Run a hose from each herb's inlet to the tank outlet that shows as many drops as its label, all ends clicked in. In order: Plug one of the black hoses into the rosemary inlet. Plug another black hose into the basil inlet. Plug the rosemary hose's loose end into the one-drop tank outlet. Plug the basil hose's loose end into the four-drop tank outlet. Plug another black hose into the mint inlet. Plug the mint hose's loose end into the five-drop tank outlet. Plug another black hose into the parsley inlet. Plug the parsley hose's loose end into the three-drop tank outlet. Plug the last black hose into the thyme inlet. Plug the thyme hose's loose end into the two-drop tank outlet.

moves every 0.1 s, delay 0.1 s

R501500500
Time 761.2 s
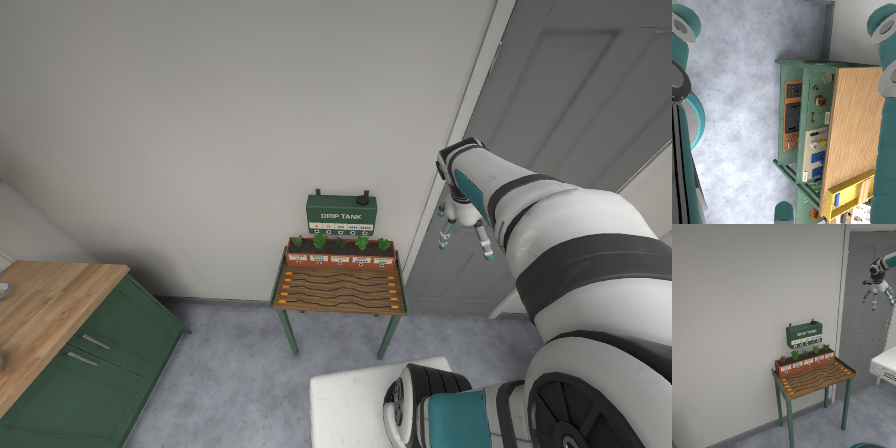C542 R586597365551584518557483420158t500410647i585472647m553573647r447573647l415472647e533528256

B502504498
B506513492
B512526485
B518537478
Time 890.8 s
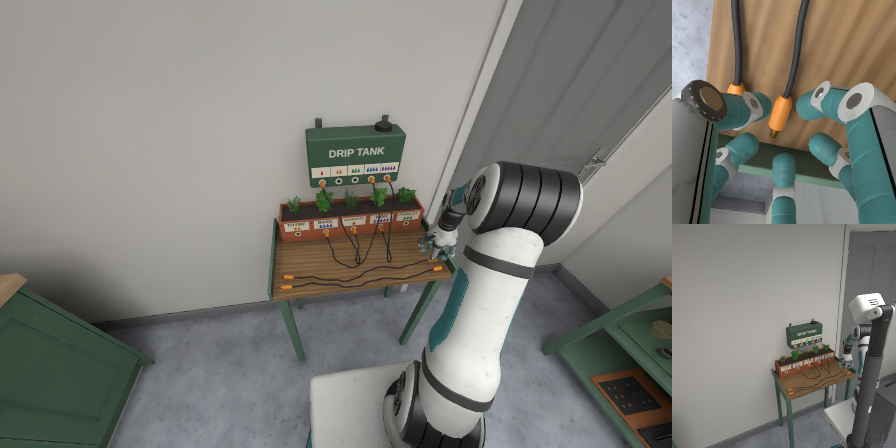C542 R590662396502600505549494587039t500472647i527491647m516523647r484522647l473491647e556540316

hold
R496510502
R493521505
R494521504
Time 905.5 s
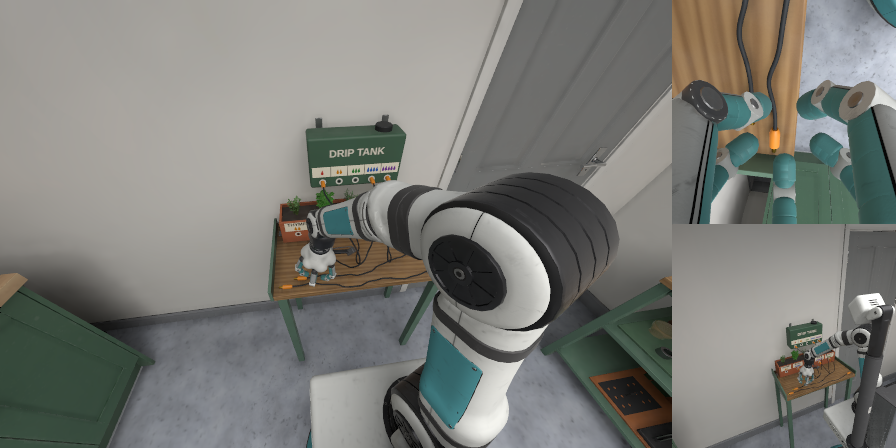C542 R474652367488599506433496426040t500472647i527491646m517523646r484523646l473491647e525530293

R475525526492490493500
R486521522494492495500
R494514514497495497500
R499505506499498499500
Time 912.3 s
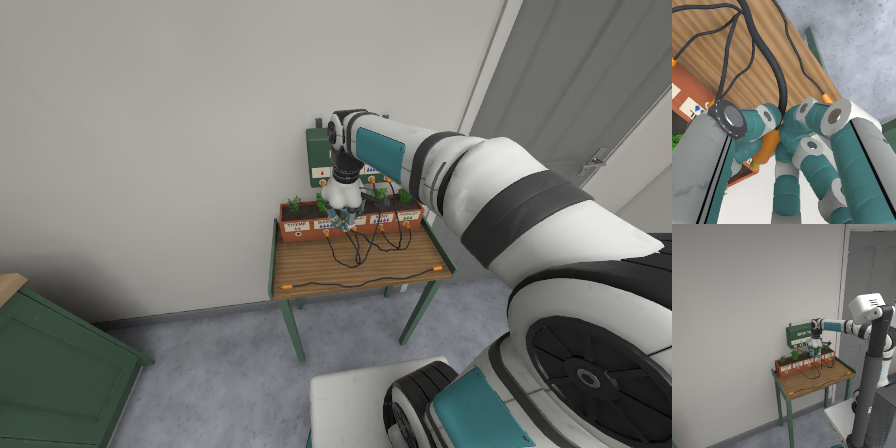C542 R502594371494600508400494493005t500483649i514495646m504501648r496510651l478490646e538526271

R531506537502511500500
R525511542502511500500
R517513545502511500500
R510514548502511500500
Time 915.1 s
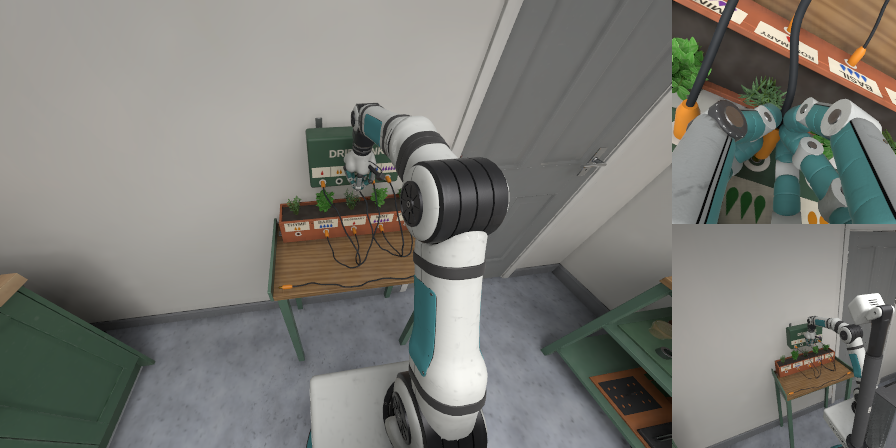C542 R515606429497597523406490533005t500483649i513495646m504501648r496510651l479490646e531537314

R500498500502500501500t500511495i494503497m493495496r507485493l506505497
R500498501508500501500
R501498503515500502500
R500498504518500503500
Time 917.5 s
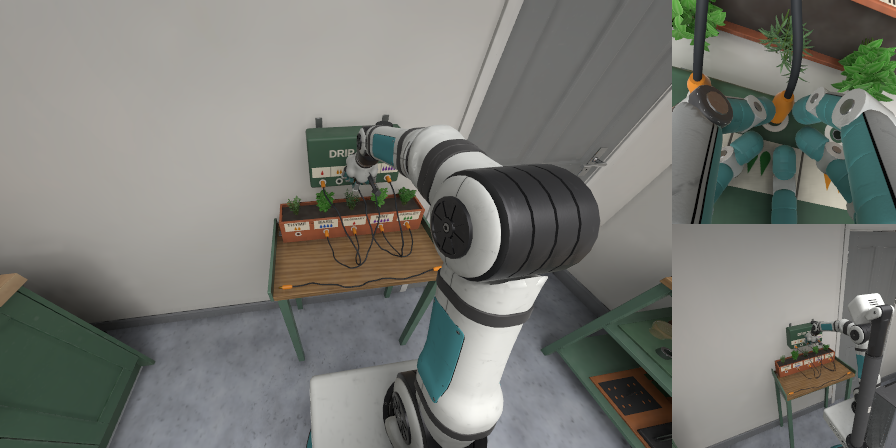C542 R515602431491577563417460538030t500475647i523493647m513516646r487519647l477492647e534529292

R505510490507511511500r499501500
R504512493506510510500
R503511496505508508500m500501500
R501508498503505506500
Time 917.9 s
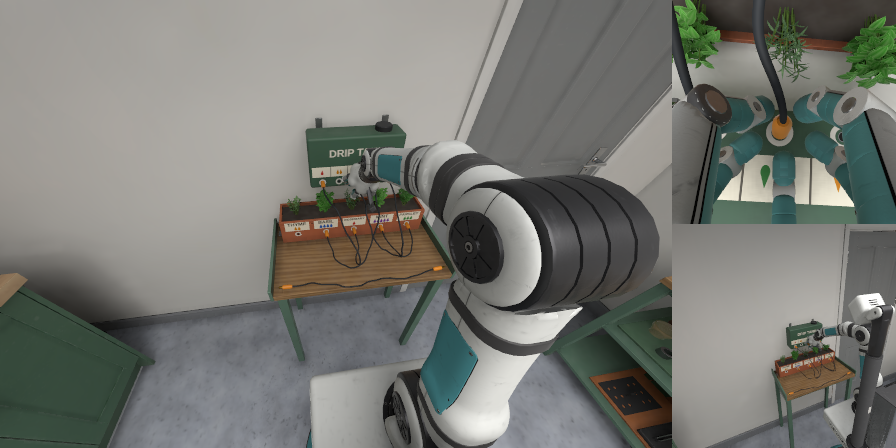C542 R516607428491569572431443545034t500475647i524492647m515520647r485520646l476492647e535528288

R501504499
hold
hold
Rt500502500i498501500m499498500r501499500l502501500
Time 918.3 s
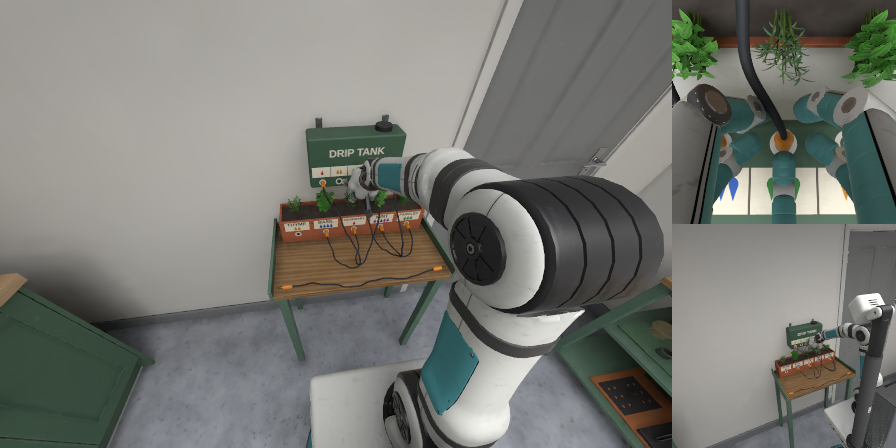C542 R516608428490567573435440546034t500475647i523492647m515520647r485520647l477492647e535528288

Rt500506500i495502500m497496500r503496500l505502500
R500499500501500500500
Rt500506500i494502500m497496500r503496500l506502500
R501500499t500506500i494502500m497495500l506502500
Rt500506500i494502500m497495500r500500499l506502500
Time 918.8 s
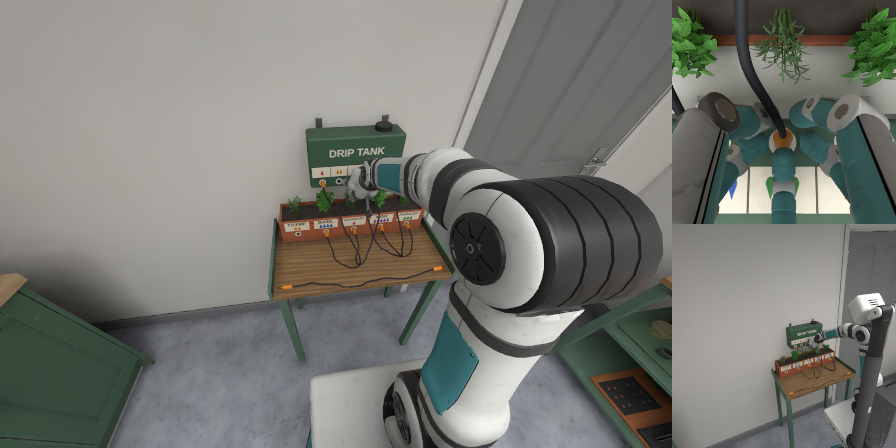C542 R516608428490567574434440546023t500482647i517495647m511516647r487517647l483494647e535528288

Rt500506499i494502499m496495499r500500499l506502499
Rt500506499i494502499m496495499l506502499
Rt500506500i494502500m496496500l506502500
Rt500506500m497496500l505502500
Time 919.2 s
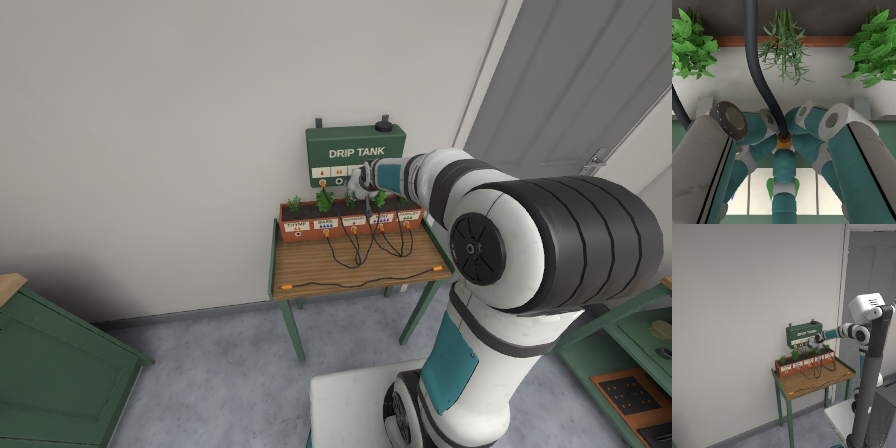C542 R516609428490567574434440546016t500487648i512497647m507510647r487519647l489496647e535528288

Rt500501499i493501499m497496500r500499500l506502500
Ri491502501m496494501l508502501
Rt500504498i491502500m497495500l505501499
Rt500511495i488504491m495492493r505493496l510503492
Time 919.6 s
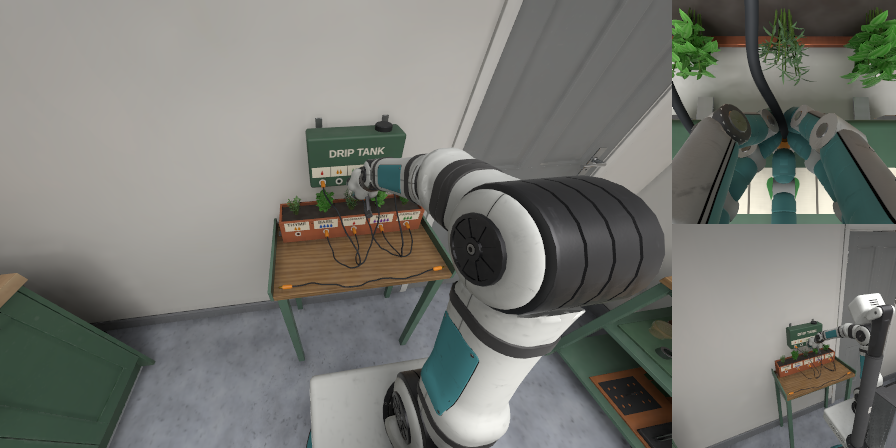C542 R516608428490567574434440546015t500486648i511496652m506508650r487518647l492496650e535528288

Ri488504489m494493492
Ri488503490l511504492
Ri489502492l510504494
Ri489503493
hold
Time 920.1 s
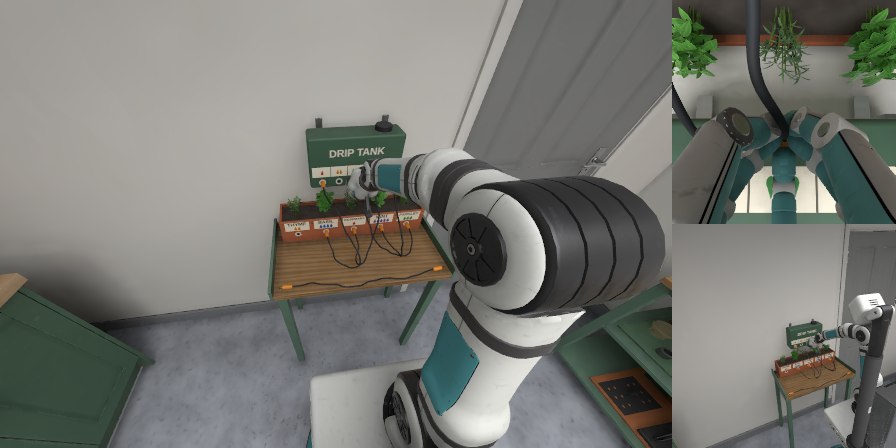C542 R516608428490566574434440545011t500490647i510497648m506509647r489516645l491497648e535528288

R501500501
hold
Rt500509496
R501499502
R500499504
R500498505
Rm494492495
hold
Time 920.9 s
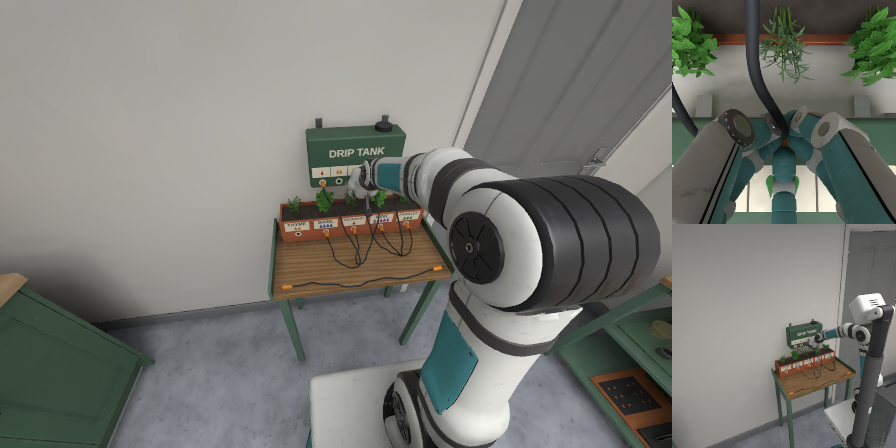C542 R516608428490567574434440546010t500490648i510497648m506508647r489515644l491497648e535528289

hold
R501499506
R501498508
R500497511
R500497514
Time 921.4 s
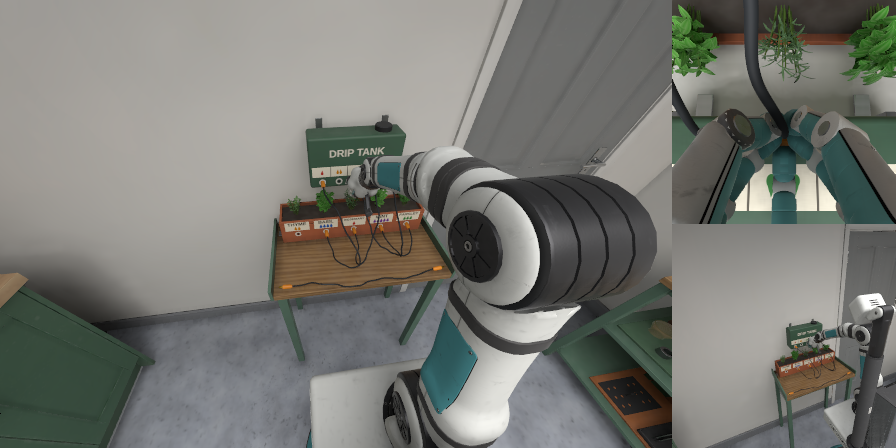C542 R516607429490567574434440546010t500489648i510497648m507508647r490514644l492496648e535528290

R499498517
R499499517
R498499518r501499500
R498499518
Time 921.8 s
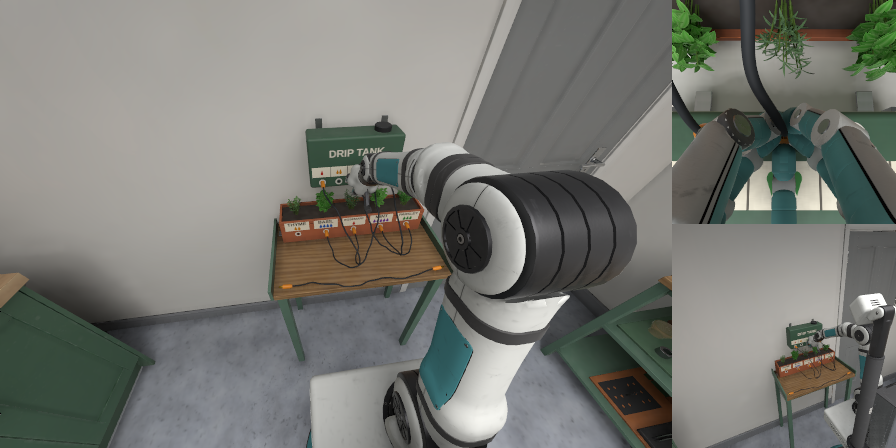C541 R516607432490568573434440546009t500488648i510494648m509505646r491512643l492495648e534529294

Ri488507493m490495495r501499500l510506494
Rt500512494i487508492m489494495r501498499l512507493
Rt500513493i485508491m488493494r502497498l513508492
Rt500514492i484509490m487492493r503496498l514508491
R499500514t500515492i483509489m487492492r503495497l515509490
R500499507t500516491i482510488m486491491r504495496l516509489
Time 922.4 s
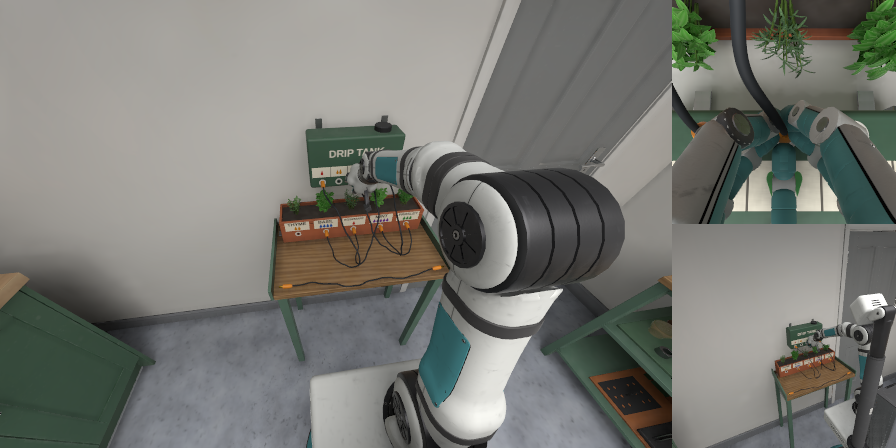C541 R516607433490568573434441547009t500487649i510493648m510504646r492511643l492494647e534529295

R501499499t500517490i481510487m485490490r505494495l517509488
R501499497t500516491i482510488m486490490r504495496l517508489
R501498498t500512493i486508491m490492492r502497498l514506491
R501498498t500505496i493505495m494497496r500499500l507503495
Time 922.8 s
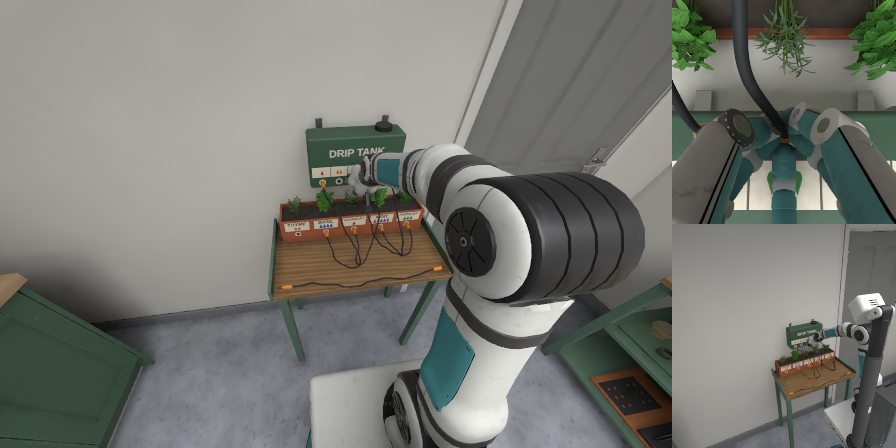C542 R516607430490567574435440546008t500490648i510495648m509506647r492512643l491496648e535528290

Rt500492498i507500498m502508499r495506502l493499498
Rt500484499i516497499m507515500r492510504l484495499
Rt500483499i517497499m508516500r492511504l482495500
R501498498i514496500r495507502
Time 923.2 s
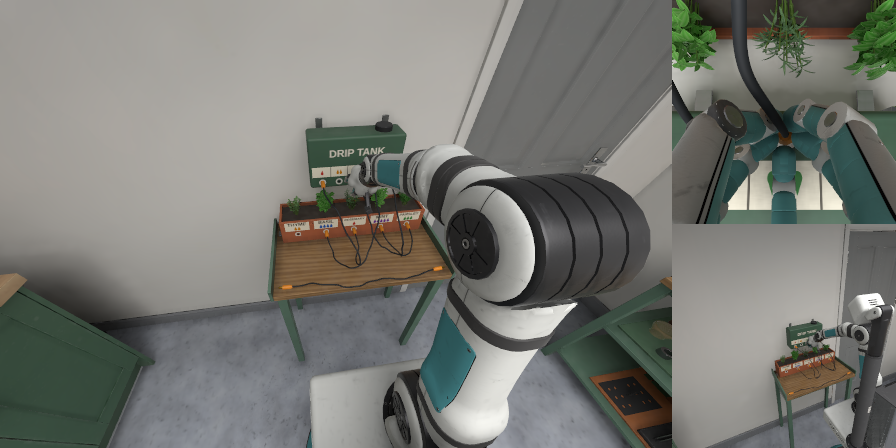C542 R516607430490567574435440546025t500480646i518494646m512514646r487518645l483494646e535528289

Rt500495500i507498500m503506500l493498500
R501499499i502499500l498499500
R501499498
R501497495
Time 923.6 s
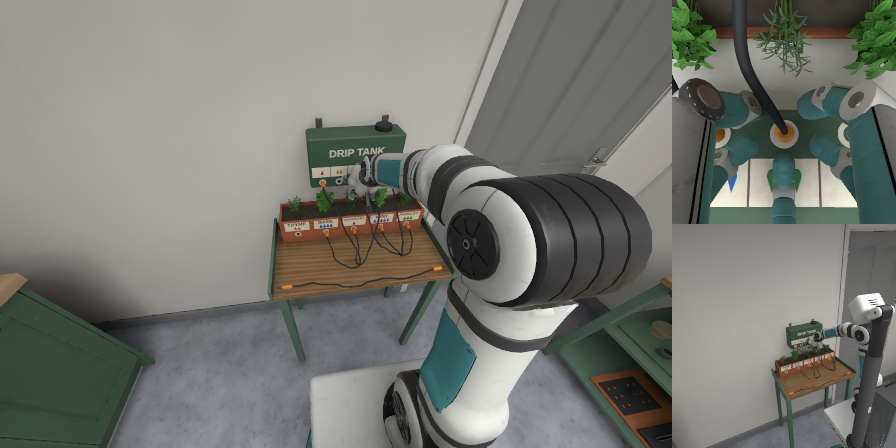C542 R516606430490567574434440546041t500471646i527491646m517523646r483523646l473491646e535528289

R502494492
R503489486
R504485480500499500500
R504485475502496499500
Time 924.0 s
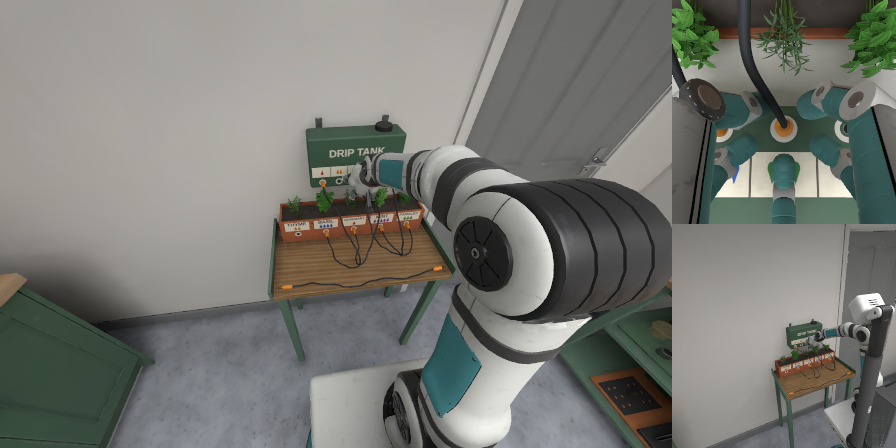C542 R517602424490567574434440545041t500471647i527491646m516523646r483523646l473491646e536527282

R503485471504492497500
R499484465501488495500
R496482461496486493500
R492484465491486493500
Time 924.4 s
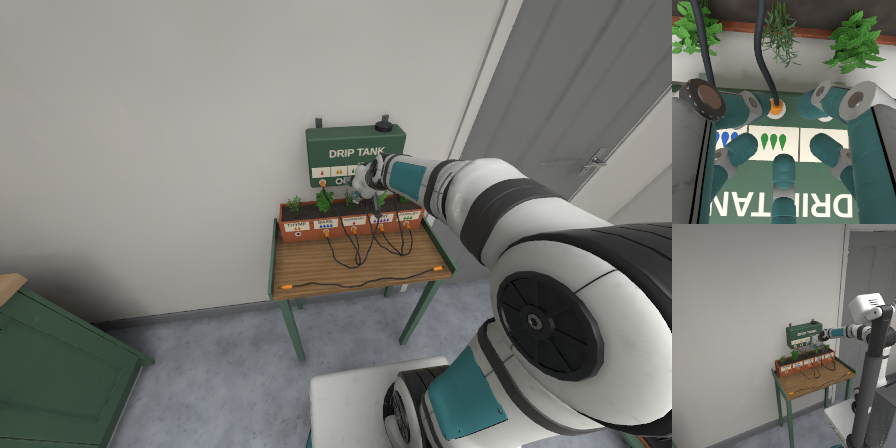C542 R516596412483566573425443534041t500471647i527491646m516523646r483523646l473491646e538527267

R488487470488488493500
R483489471488488493500
R478491469489486493500
R473492469490485493500
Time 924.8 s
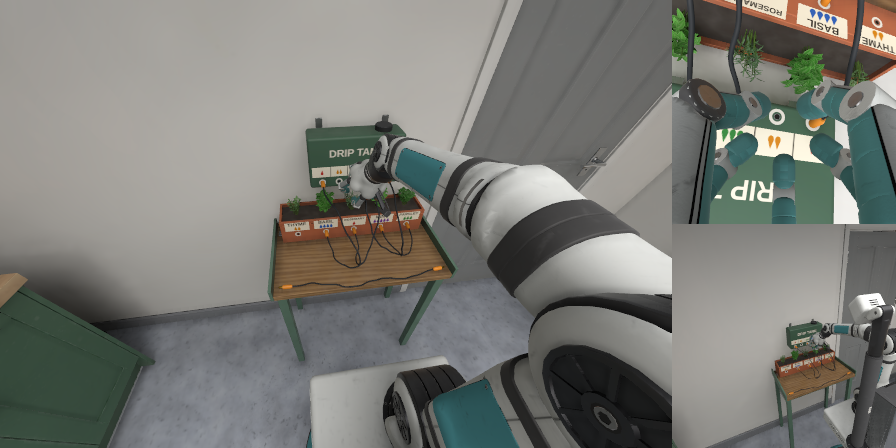C542 R508591395478580556412458525041t500471647i527491646m516523646r483523646l473491646e539527261

R469493470492485493500
R465495472493484493500
R462497473494483493500
R459500475495483494500
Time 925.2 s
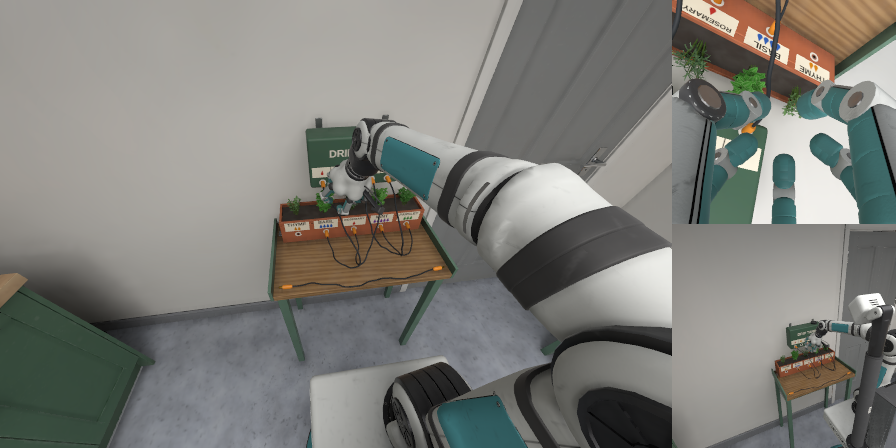C542 R494589384476587543405469509041t500471647i527491646m516523646r483523646l473491646e541527261

R458502476496483494500
R458508477498483495500
R458516478499483496500
R462525481501482497500
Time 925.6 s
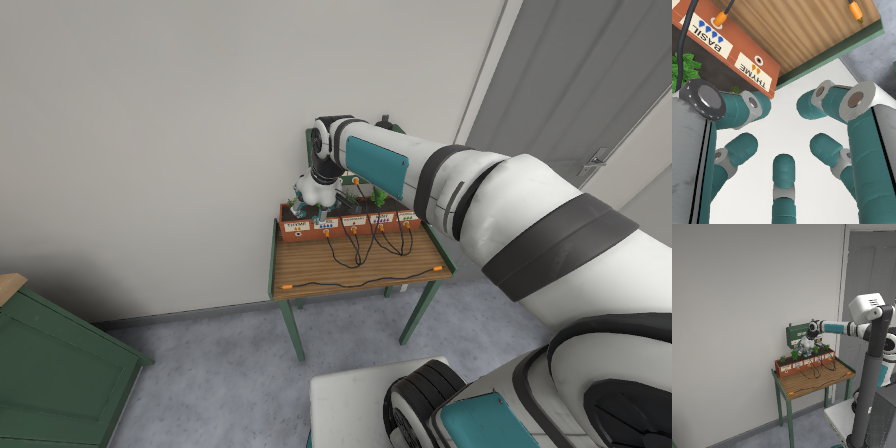C542 R475592373474591533404478485041t500471647i527491646m516523646r483523646l473491646e541527265

R468533484503482498500
R474540488503483498500
R480545491503483498500
R485548495503484498500
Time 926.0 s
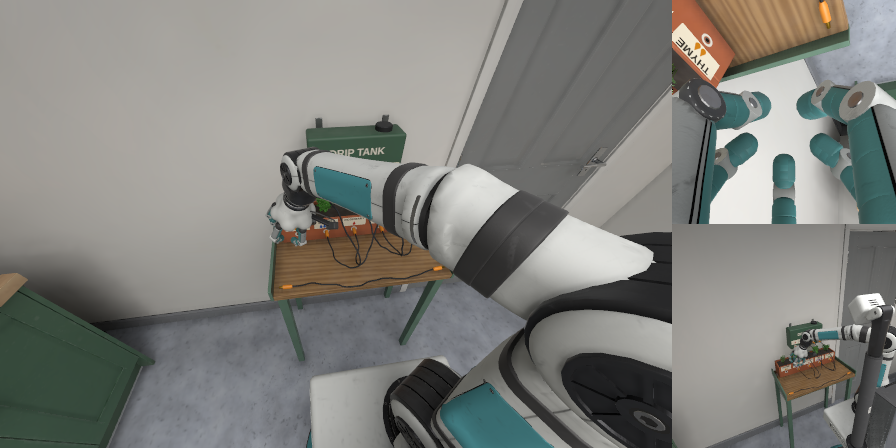C542 R460611366470591528412485456041t500471647i527491646m516523646r483523646l473491646e538526271

R489549497504484497500
R493550499503484495500
R496549500501484494500
R498546502498485492500
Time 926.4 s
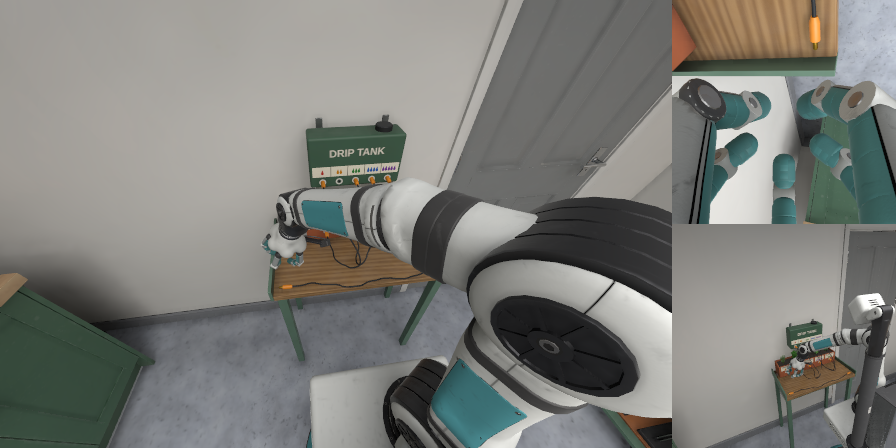C542 R456630366470592525423492437041t500471647i527491646m516523646r483523646l473491646e531527281

R499542504496487490500
R500538505493488489500
R500534504492489489500
R501530504491490489500
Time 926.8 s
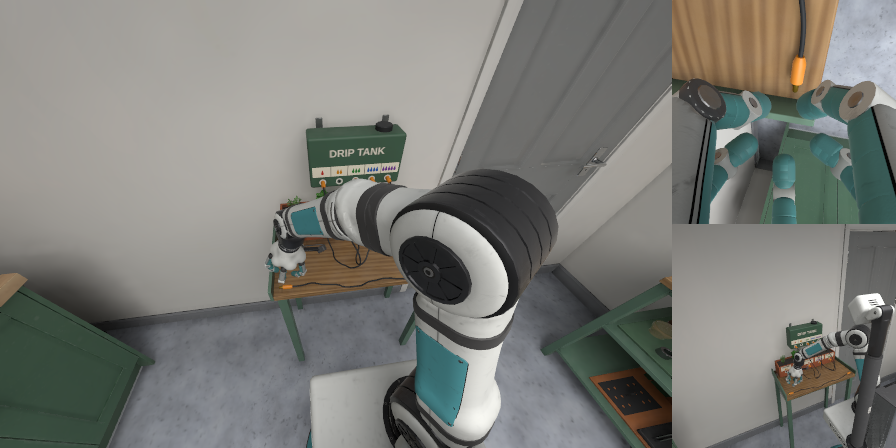C542 R455651367483598509438497422041t500471647i527491646m516523646r483523646l473491646e519532296

R501526504490491489500
R501520503491493491500
R501514502494495494500
R502506500497497497500
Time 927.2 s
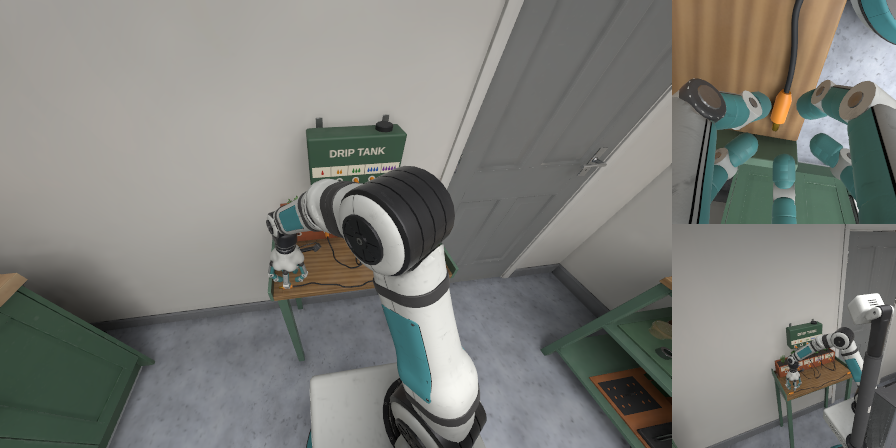C542 R456660368495600496446494416041t500471647i527491646m516523646r483523646l473491646e510538307

hold
hold
R501499500
hold
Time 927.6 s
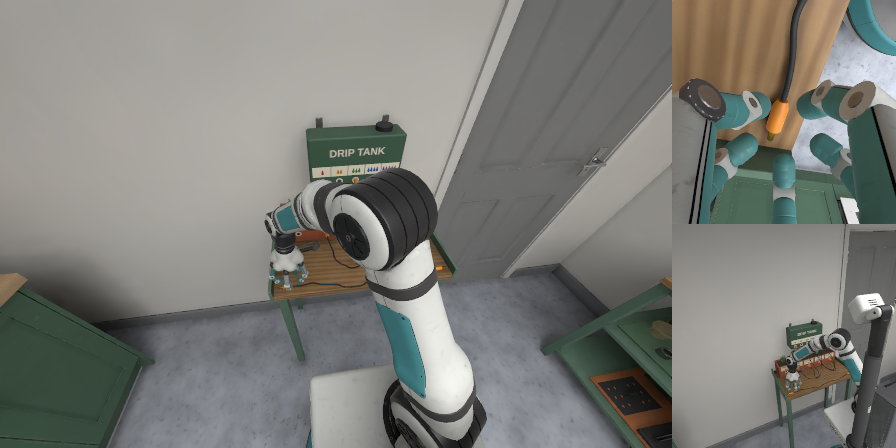C542 R456662368497600494447493415041t500471647i527491646m516523646r483523646l473491646e509539308

hold
R502511495500501500500
R503521492
R503521494501501500500
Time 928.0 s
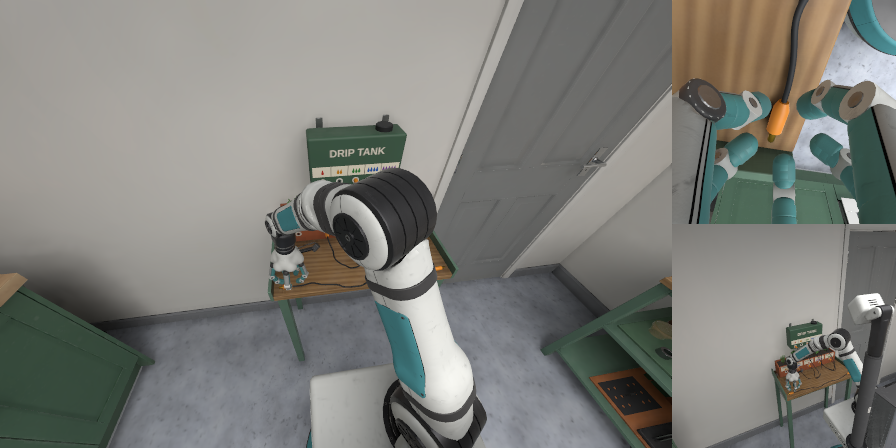C542 R456667367497600494446493416041t500471647i527491646m516523646r483523646l473491646e508540309

R502515498
R501511499
R501508499t500502500i499500500r501499500l501501500
R501504499t500505500i496501500m498497500r503496500l504502500
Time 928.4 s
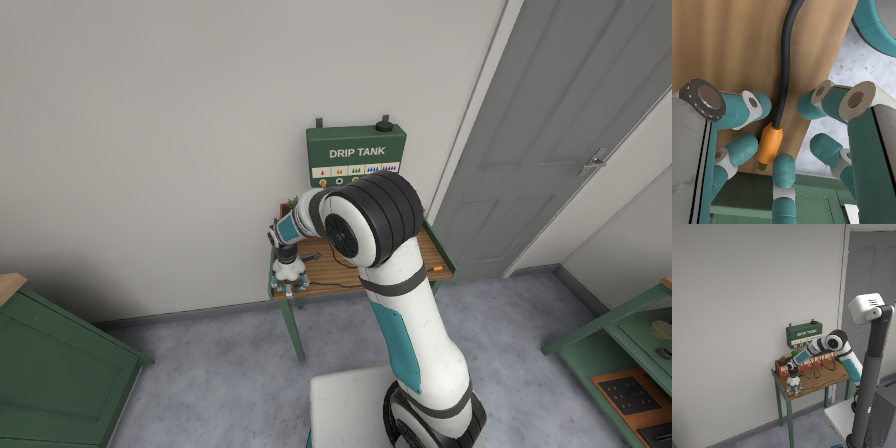C542 R457672366497600495446494416041t500471647i527491646m516523646r483523646l473491646e506541311

R501502499
R501501498t500505500i496502500r503496500l505501500
R502502498t500505500i496502500m498497500r503495500l500499500
R502503498i496502501m498497501l499500500
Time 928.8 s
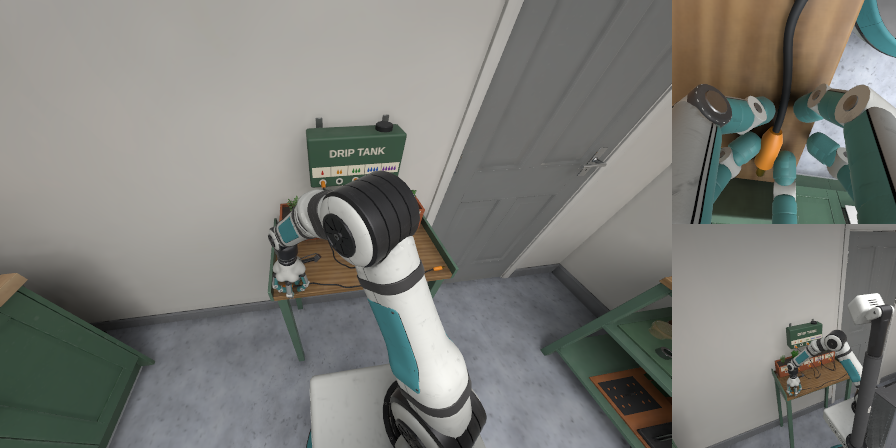C542 R457673366497600495446494416032t500477646i523492646m515520646r486520647l476492647e506541311

R501504497499500500500t500504500i496501500r503495499
R501504497t500504500i495501500m498496500r503494499
Ri495502500m497495500
Rt500504500i495502500m497495499r503494499
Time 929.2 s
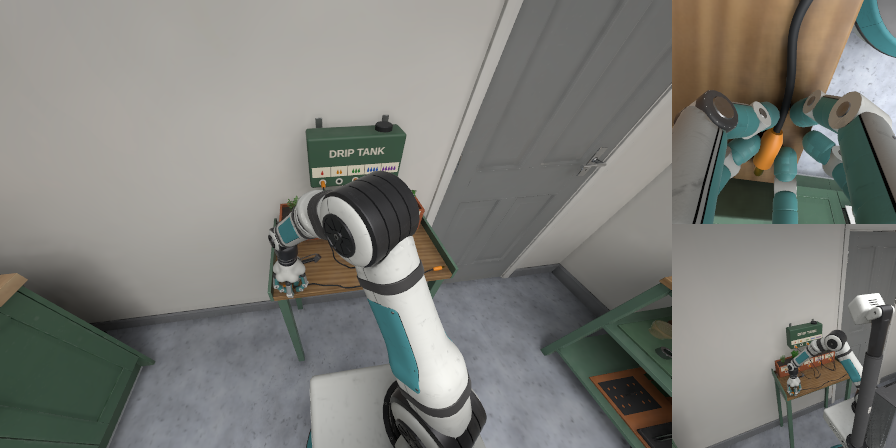C542 R456673367497600495446495416024t500482646i519494647m513517647r489517647l476491647e506542311

Rt500504500i495502500m497496500r503494499
Rt500504500i495502500m496496500r503493499
Rt500505500i494502500m497496500r503493499
Rt500505500i493502499m497496500r503492499
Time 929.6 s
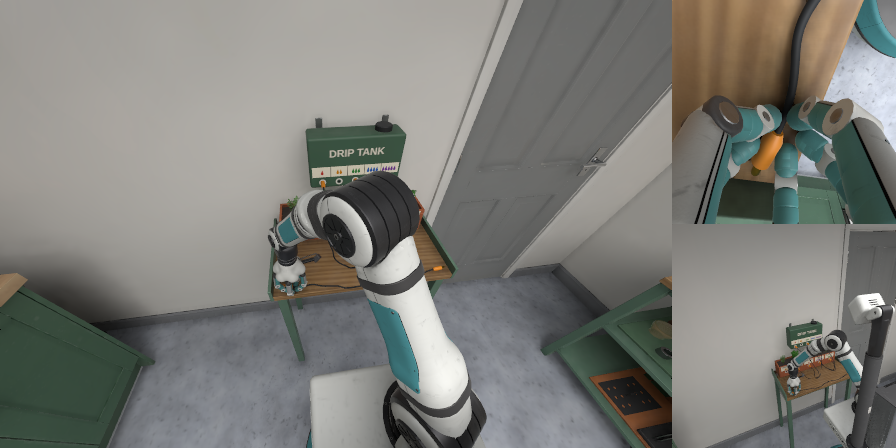C542 R457673367497600495446495416017t500484647i516495648m509512647r491515648l475491647e506542311

Rt500506500i498500499m497495500r504492499
Rt500507499m497495500r504491498
R501505498t500502498m496495499r505489499
R502502498m495494501r506488499
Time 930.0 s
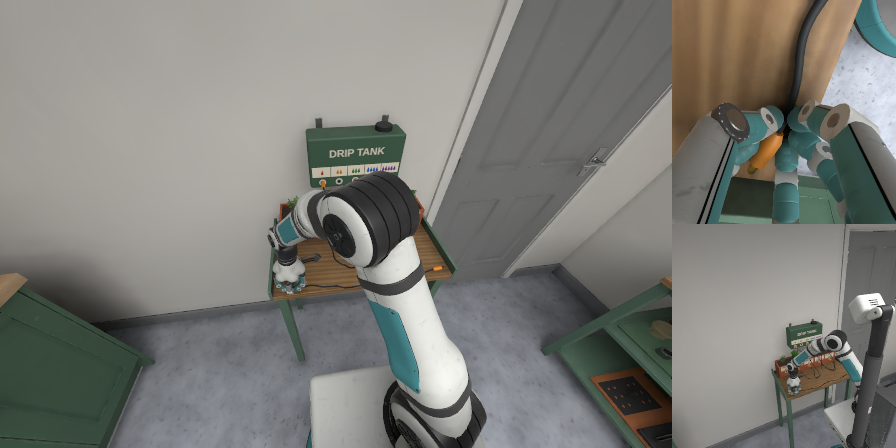C542 R456673367497600495446495416010t500486649i516497648m506508648r493513650l475491647e506541311

R502499498m495494501r504490499
R502496498m494494499r502495495
R502492498
R501488499t500507497i493502497m494495496r507488494l505504498
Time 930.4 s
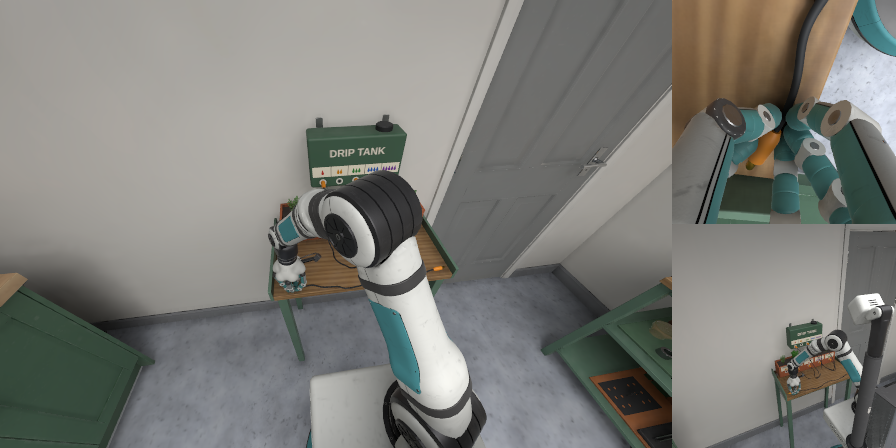C542 R457671366497600494446494416007t500483648i516495648m504503650r495511651l474490647e507541310

R501487499t500510495i489504494m492492493r510483492l510505495
R501491499t500508496i491503495m494495495r508485494l508504496
Rl506504497
hold
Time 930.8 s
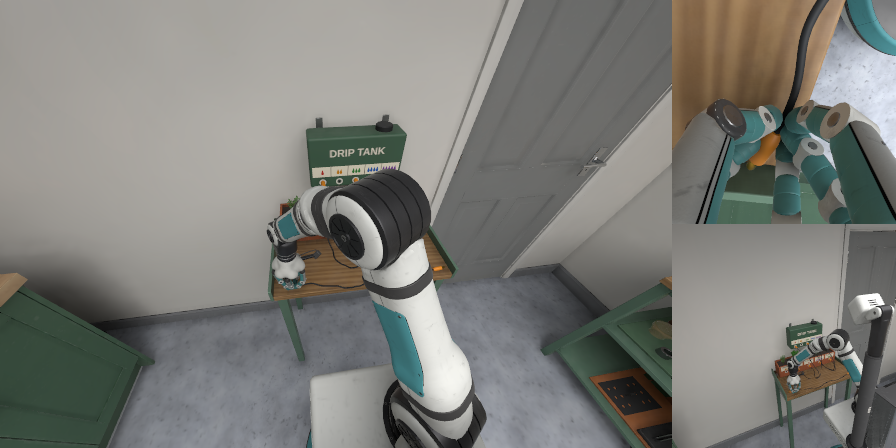C542 R457667366497600494446494416005t500484647i514497647m504503649r496510651l477490646e508539308

hold
hold
R499498510
R497497523
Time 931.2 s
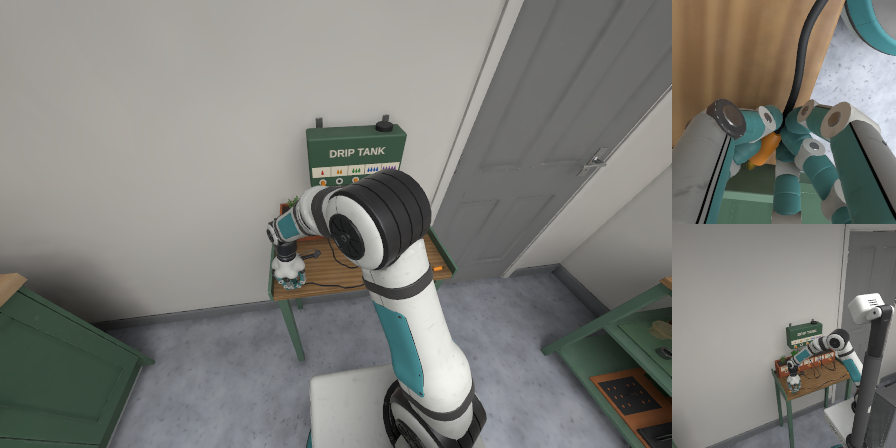C542 R457667366497600494446494416005t500484648i514497647m504503648r496510651l477491646e508540310

R496497536
R496496543500501500500
R498496537501505500500
R499496525502510501500
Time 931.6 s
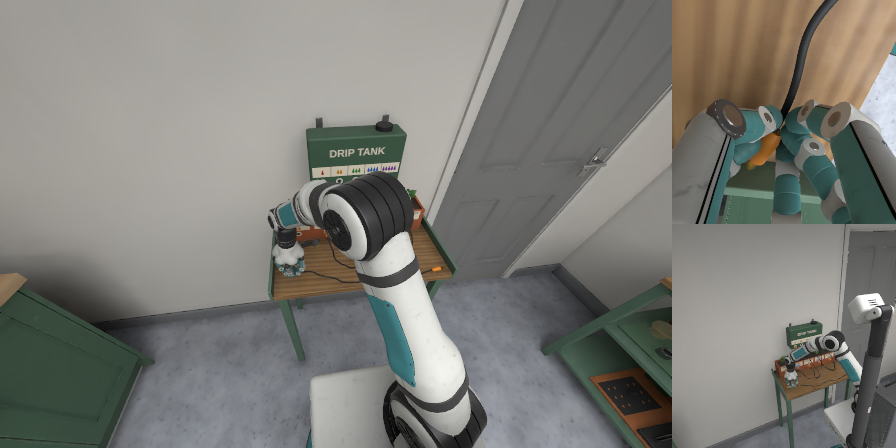C542 R455666383497600494445494417005t500484648i514497647m504503648r496510651l477491646e505546318

R500496515502515501500
R501497510502517501500
R501498508503517501500
R501498508503518501500
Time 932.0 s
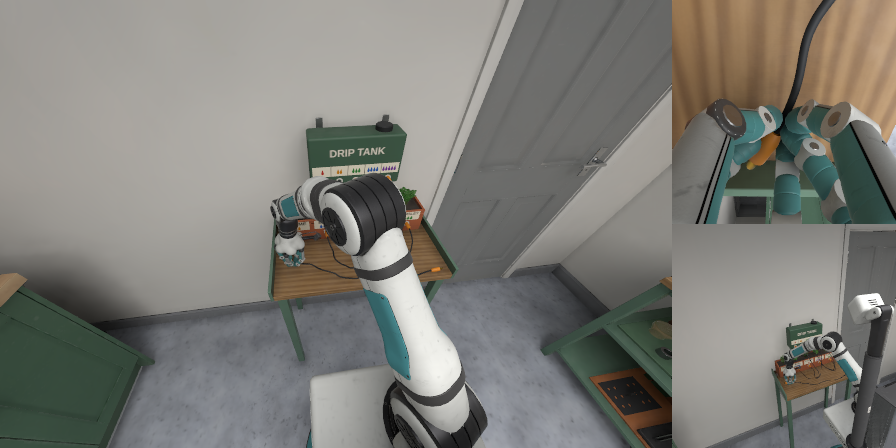C542 R455665390495600498427495432005t500484648i514497647m504503648r496510651l477491646e506547320

R501498508502518501500
R501498508502517501500
R501498508502517501500
R502498508502518501500
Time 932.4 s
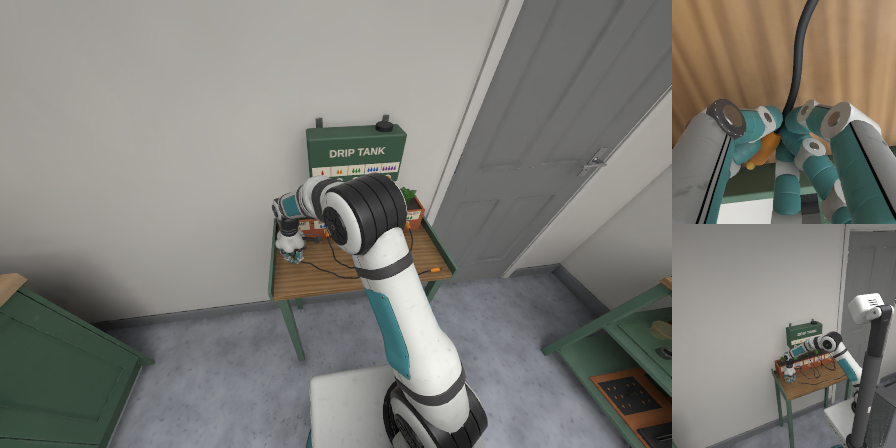C542 R454665394494600502412496454005t500484648i514497647m504503648r496510651l477491646e506547320

R502498508502518501500
R502498508503517501500
R502498508503517501500
R503497507502518501500
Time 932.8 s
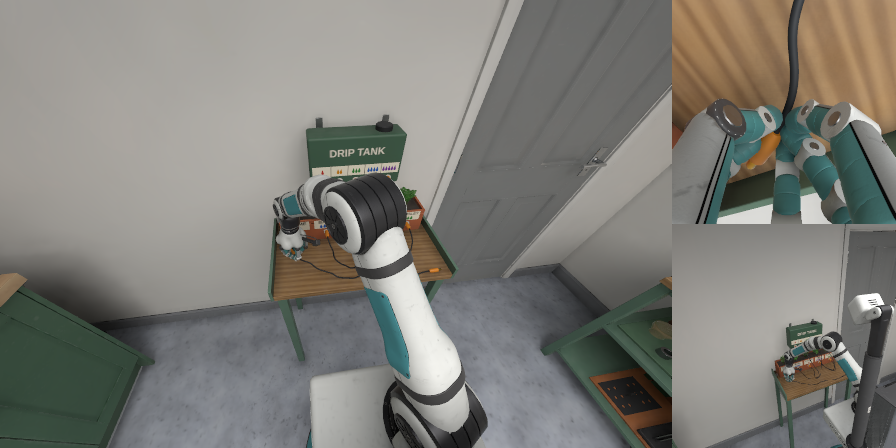C542 R455665398494599508402496482005t500484648i514496647m504503648r496510651l477491646e506548321

R503497507502518501500
R503498508502517501500
R503498508502517501500
R503497508502518501500
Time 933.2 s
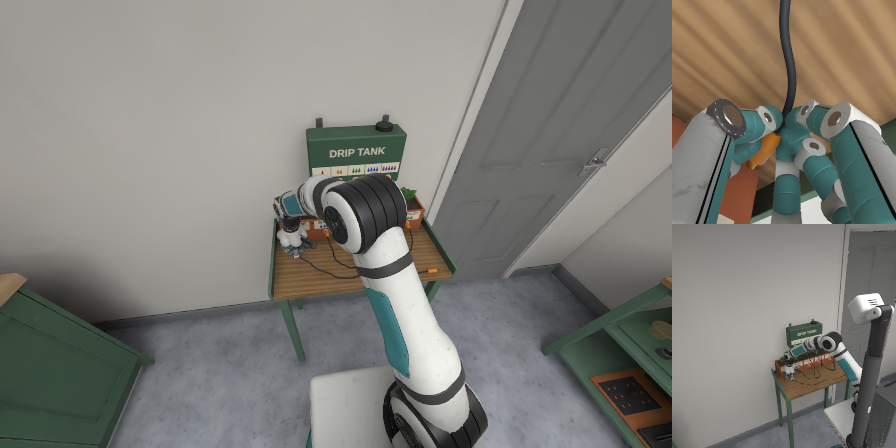C542 R456664402495599512400495506005t500484648i514496647m504503648r496510651l477491646e506548321

R504497506502516501500
R504498505502514501500
R504499504501511501500
R503499502501508500500
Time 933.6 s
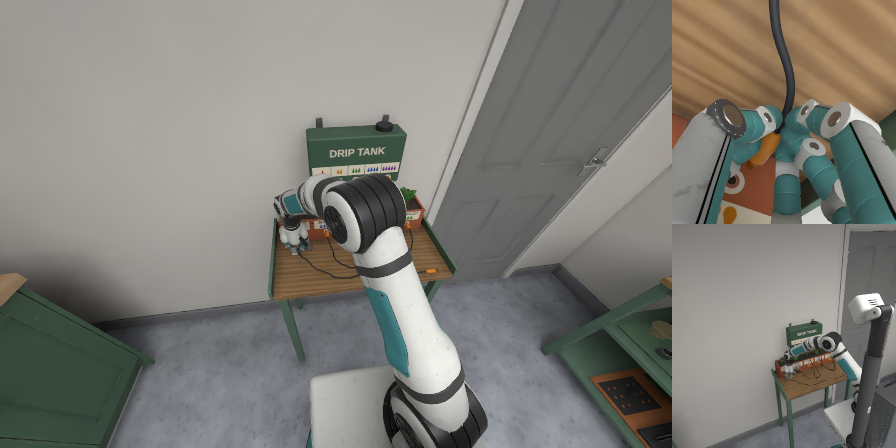C542 R457663405497599515405492531005t500484648i514496647m504503648r496510652l477491646e506548322

hold
hold
hold
R501499500
hold
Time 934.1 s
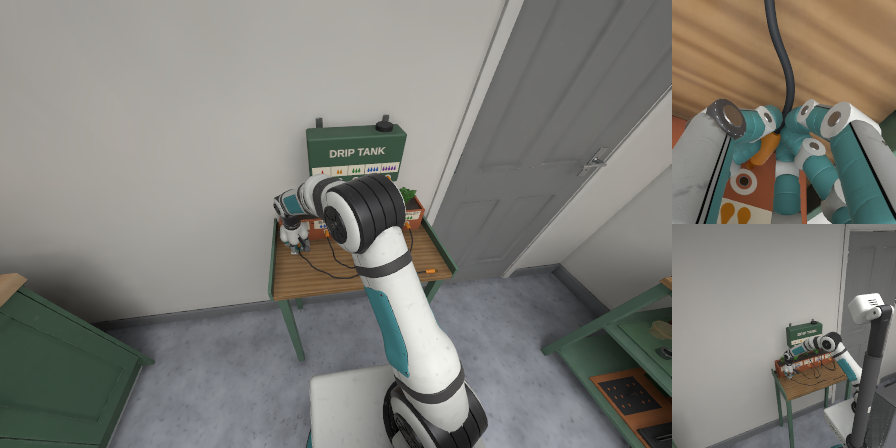C542 R458663405498599516406493534005t500484648i514496647m504503648r496510652l477491646e506548322

R501498505499498500500
R500497512497494499500
R499497514497494499500
R500498511
